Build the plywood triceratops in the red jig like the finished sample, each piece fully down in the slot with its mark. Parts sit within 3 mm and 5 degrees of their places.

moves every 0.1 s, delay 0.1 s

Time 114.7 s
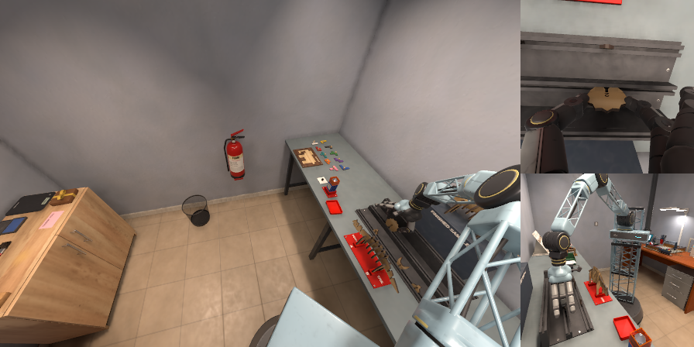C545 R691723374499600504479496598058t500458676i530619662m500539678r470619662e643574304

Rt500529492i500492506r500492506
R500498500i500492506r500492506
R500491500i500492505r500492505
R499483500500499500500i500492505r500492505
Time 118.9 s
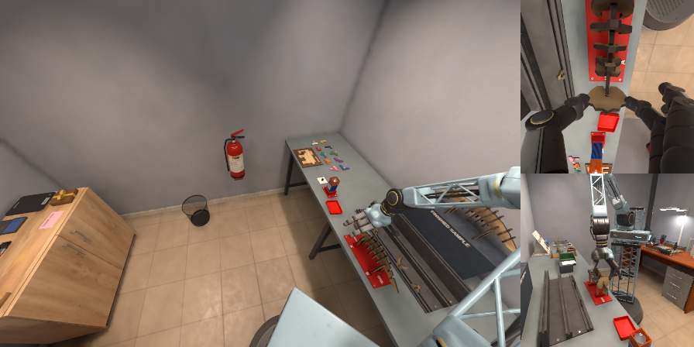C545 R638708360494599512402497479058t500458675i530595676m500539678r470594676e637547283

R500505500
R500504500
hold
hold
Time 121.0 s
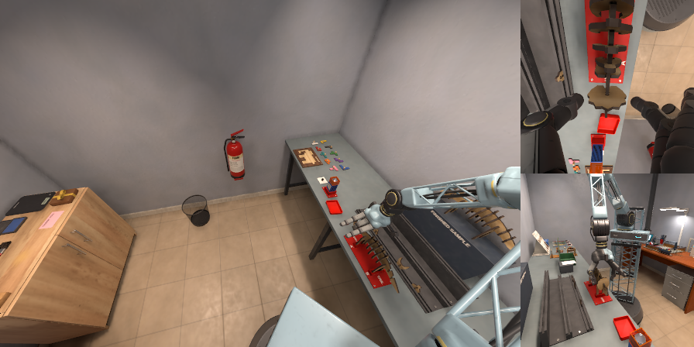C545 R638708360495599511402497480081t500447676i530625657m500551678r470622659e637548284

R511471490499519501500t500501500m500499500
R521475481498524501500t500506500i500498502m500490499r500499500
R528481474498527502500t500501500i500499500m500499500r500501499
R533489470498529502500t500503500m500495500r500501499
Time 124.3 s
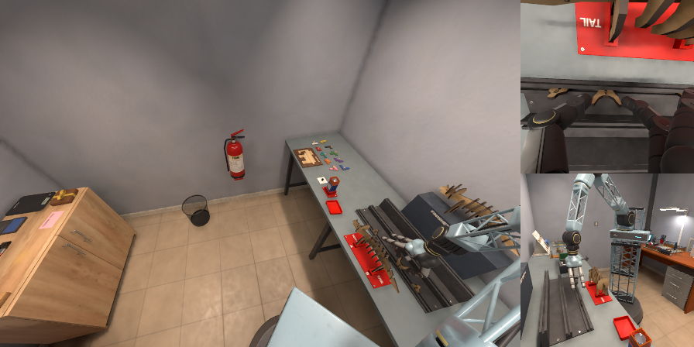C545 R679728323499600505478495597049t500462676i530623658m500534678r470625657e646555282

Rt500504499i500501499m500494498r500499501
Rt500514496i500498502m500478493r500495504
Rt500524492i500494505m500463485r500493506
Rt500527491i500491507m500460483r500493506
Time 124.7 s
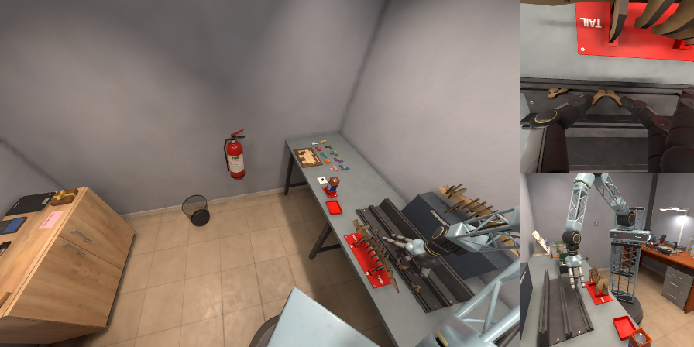C545 R679728323499600505478495597044t500465675i530622660m500532677r470622659e646555282

Rt500528491i500491507m500459483r500492506
Ri500494505r500492506
Ri500497502r500492506
R500498500r500492505e497499503
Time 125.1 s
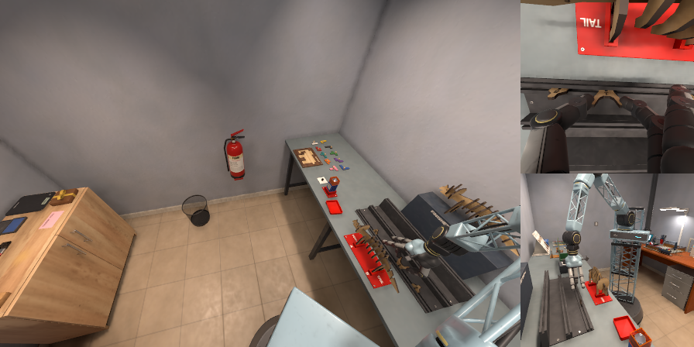C545 R679728323499600505478495597042t500466675i530610669m500531677r470613666e646555282

R500491500i500498501r500492505
R499482501500499500500i500497502r500493504
R498470502500492500500i500497502r500493504
R496462504500484500500i500496502r500494503
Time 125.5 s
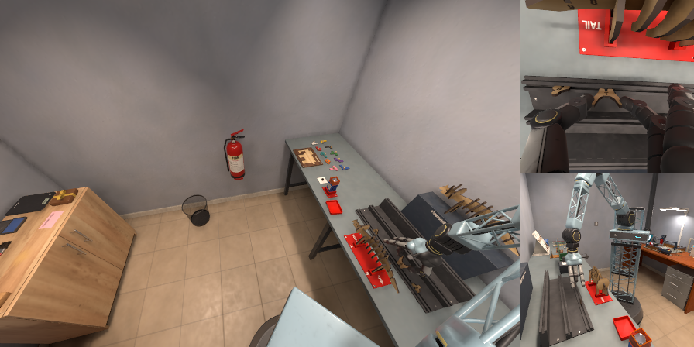C545 R679723323499600505477495597042t500466675i530607671m500531677r470604672e644553281

R491457510500478500500i500499501r500495502
R484456516500475500500i500499500r500496502
R478458523500473501500i500499501r500496502
R475462526500473501500i500502499
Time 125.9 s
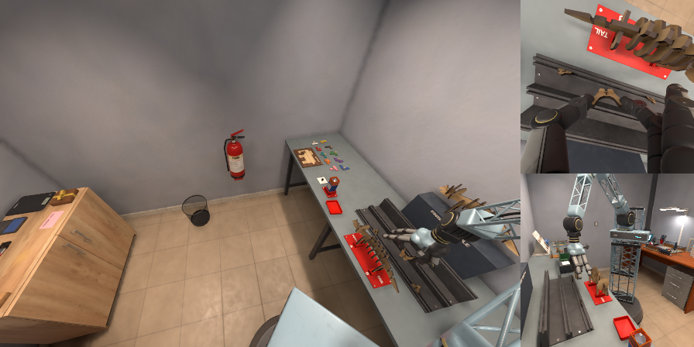C545 R674706328498600504447495585042t500466675i530604673m500531677r470598675e638542274

R473467529500474500500
R470470532500474500500
R468474534499473500500
R468476534499473501500
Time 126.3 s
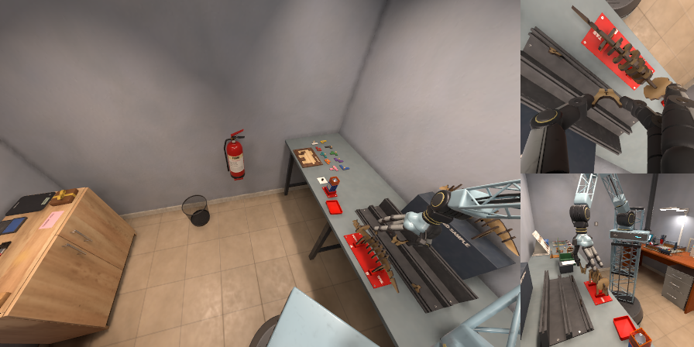C545 R662692340497600503419496559042t500466675i530606672m500531677r470596676e631535272

R467480535500473501500
R466482536501474501500
R464488537500474500500
R464496536500473500500
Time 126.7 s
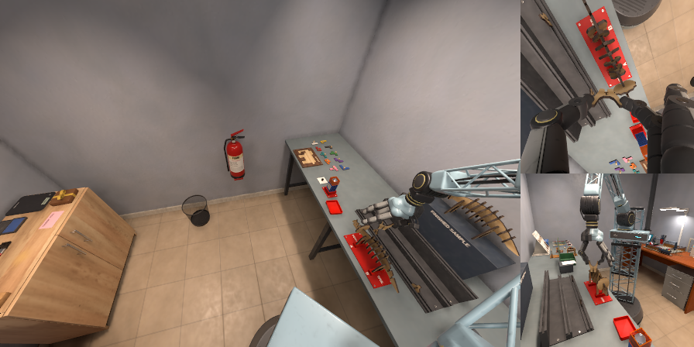C545 R647684356496600501402496520042t500466675i530606672m500531677r470595676e626534276

R469513533500473500500
R476529525500475501500
R486536515501480501500
R494535506501485500500
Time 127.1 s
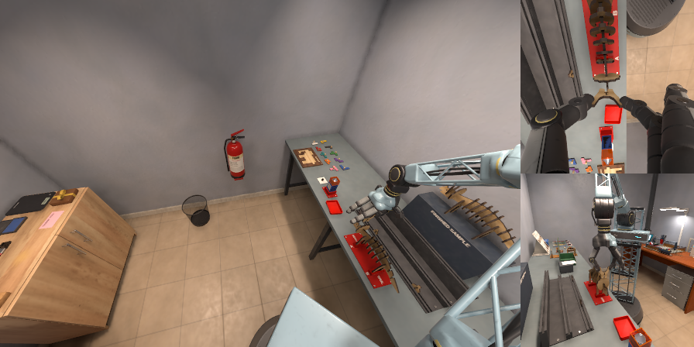C545 R636693366495600499401495485042t500466675i530606672m500531677r470595676e630542285

R498526500501492500500
R500517499
R500508500
hold
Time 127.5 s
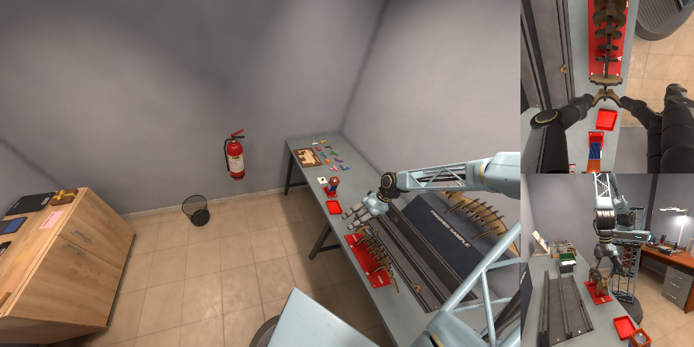C545 R636701367495600500403495478042t500466675i530606672m500531677r470595676e632547288

R500500500
hold
hold
hold
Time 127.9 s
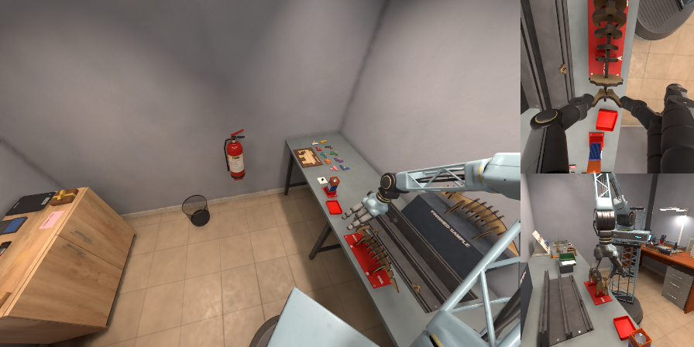C545 R636701367495600500403495478042t500466675i530606672m500531677r470595676e632547289

hold
R500501499
R501503499
R501504500
R501505500
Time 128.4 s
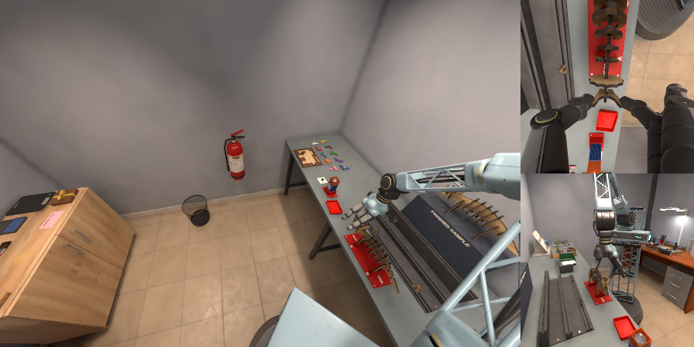C545 R636702367495600500403495478042t500466675i530606672m500531677r470595676e633547289

R501505500
R500505499
R500505500
R499506500
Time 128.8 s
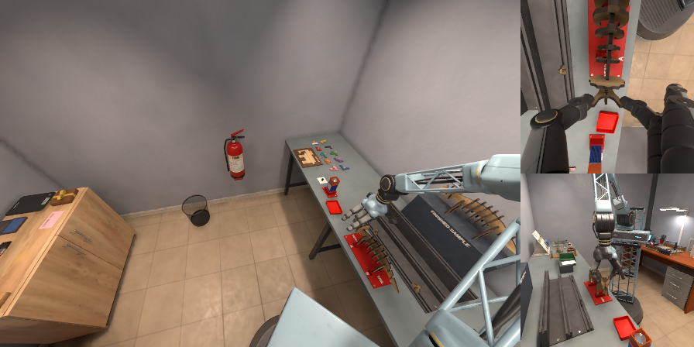C545 R637704367495600500403495478042t500466675i530606672m500531677r470595676e633549290

R500505500
R500505500
R500505500
R500505500
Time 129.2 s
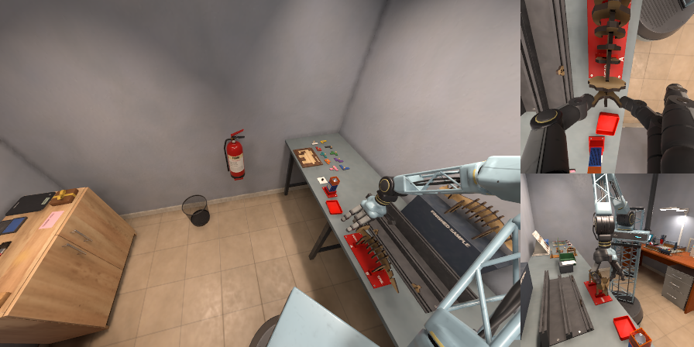C545 R637706367495600500403495478042t500466675i530606672m500531677r470595676e634550291

R500505500
R500505500
R500504500
hold
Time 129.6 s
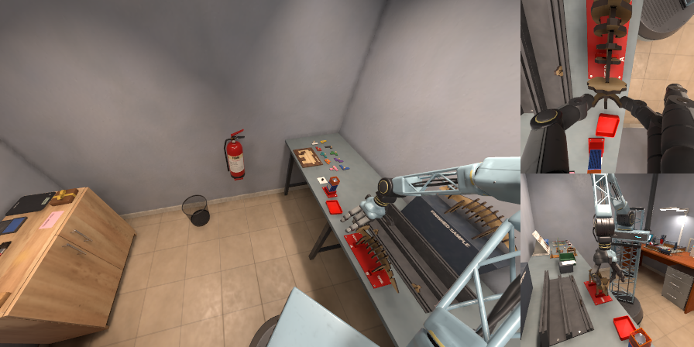C545 R636708367495600500403495478042t500466675i530606672m500531677r470595676e634551292

hold
hold
Rt500514496i500501499m500478494
R500500500499500499500t500499500i500501500m500499500
Rm500501500
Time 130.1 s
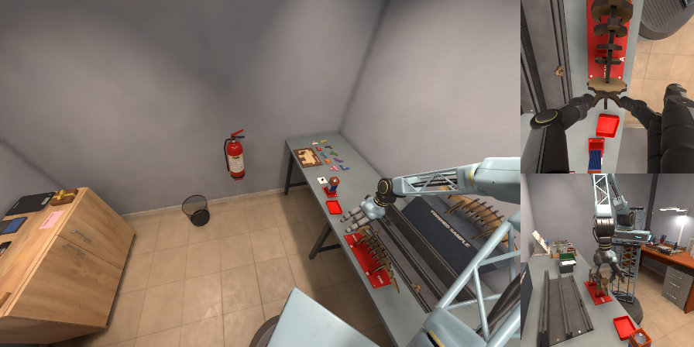C545 R636708367495600500402495478044t500465675i530605672m500532678r470595676e634551292

Ri500501499
Rt500499500
Rm500500499
Rt500495500i500502499m500504500r500502499
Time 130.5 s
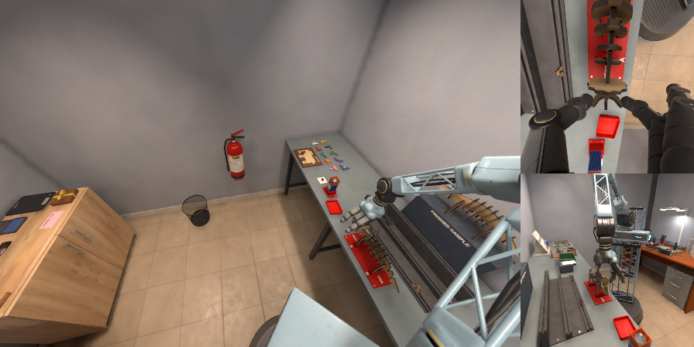C545 R636708367496600499402496478047t500463675i530606672m500534678r470595676e633551293

Rt500490500i500510493m500510500r500515492
Rt500487500i500513490m500513500r500517490
Rt500491500i500511492m500509500r500516490
Rt500496500i500510492r500514490
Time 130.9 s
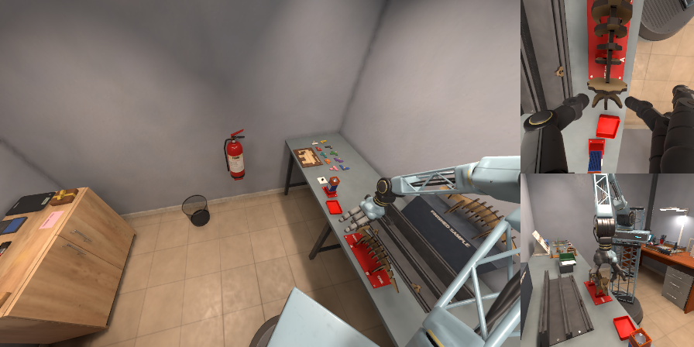C545 R636708367496600499402496478066t500454676i530615665m500544677r470609669e633551293

Ri500507494r500513490
hold
Ri500503497m500500501r500506495
R500494500t500504501m500497501
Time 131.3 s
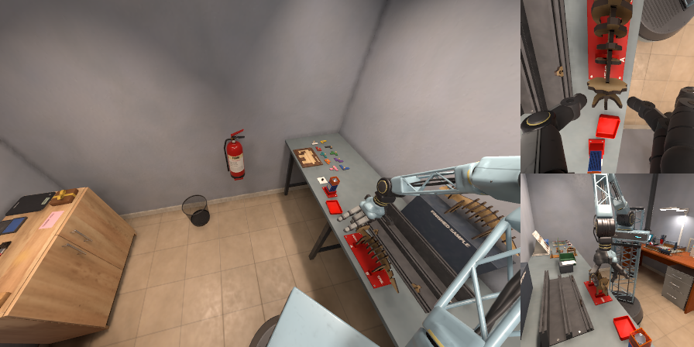C545 R636708367496600499402496478071t500452675i530621660m500546677r470623659e634551293

R500486499500501500500t500507500m500493500r500501499
R504478493500507501500t500510500m500490500
R511474484500514501500t500512500m500488500
R520478471501520501500t500512500m500488500
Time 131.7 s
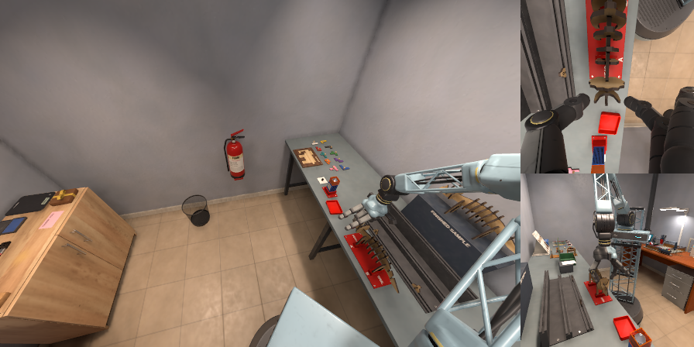C545 R638702365495600499401495485057t500459676i530621660m500539678r470624657e633548290

R528485461501524501500t500503499m500495499
R532493454500525501500t500512497i500501499m500482495r500495504
R534497453500526501500t500502500i500504496m500498500r500500499
R533499452500526501500t500503501m500499501r500501499
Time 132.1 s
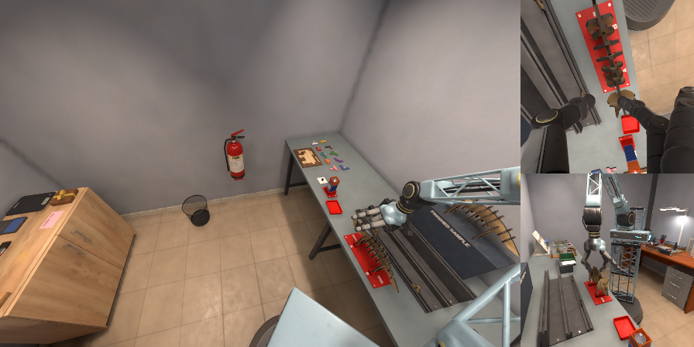C545 R650697347495600502403494522029t500470674i530620661m500523676r470622659e633538275

R533500452500525501500t500506499i500503497m500493499r500501500
R533501452500525500500t500515496i500499501m500478492r500496504
R533502453500526500500t500501500i500505496m500500501r500501500
R532503453501526500500t500496502i500505496m500510503
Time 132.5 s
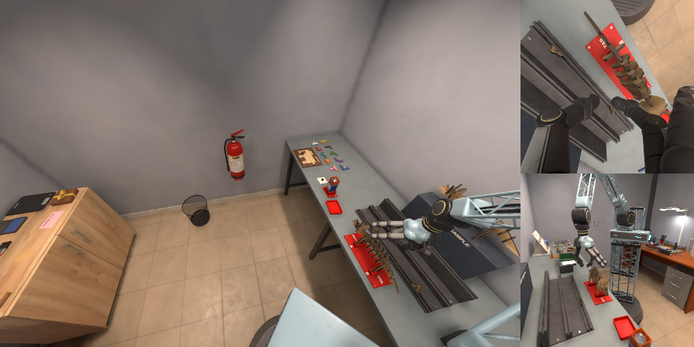C545 R664697328495600505417493556011t500478673i530619662m500512673r470622660e634535265

R532507453501525501500
R532513454500525501500i500503497
R530520456500525501500
R526529462500525500500
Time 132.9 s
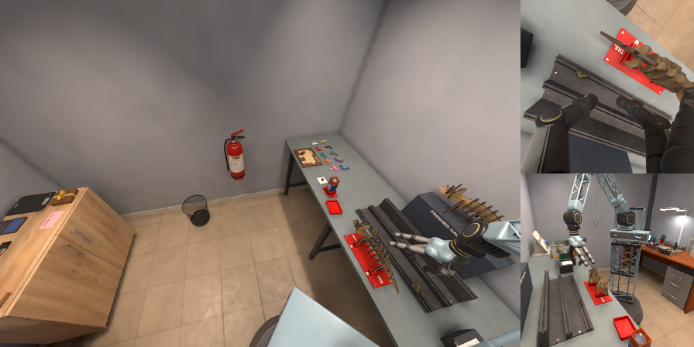C545 R676701312496600507439492579032t500471676i530624658m500526678r470625657e638535258

R522538467500525500500t500499500
R516542477500523500500
R509540486500520500500
R503531494500513500500
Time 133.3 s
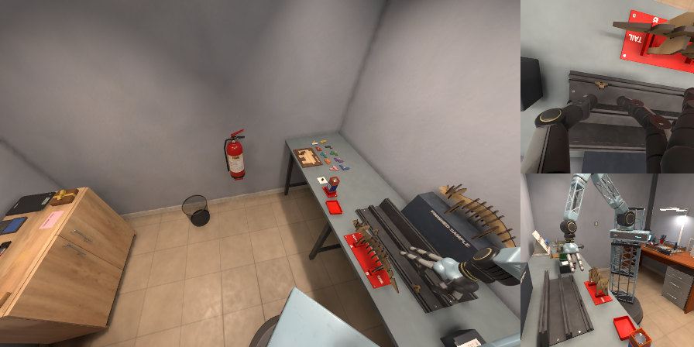C545 R684716300497600509469491595033t500471676i530625657m500527678r470625657e647543257

R500521498500506499500
R500512500500502499500
hold
hold
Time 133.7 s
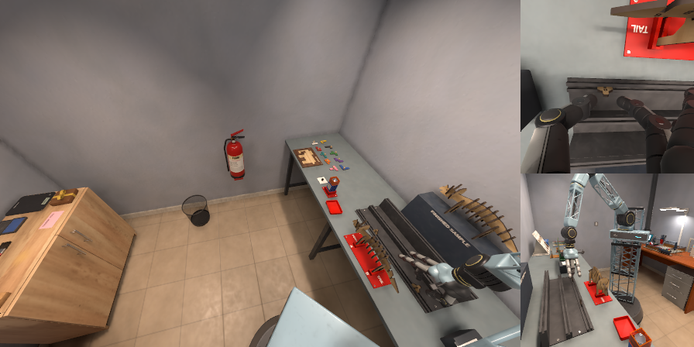C545 R685724299498600509479491597033t500470676i530625657m500527678r470625657e652549260

hold
R499500500
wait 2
R500501500t500501500
R500507501t500504500m500497500
